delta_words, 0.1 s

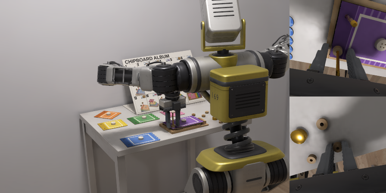R 370 638 1727, 0 100 0, 95 0 31, 17. L 93 619 1622, 0 100 0, 90 0 43, 36. Base. Camera 653, -2 29 96, 100 5 0

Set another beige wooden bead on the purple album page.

R left 1 up 3 close 8 L up 3 B500500500
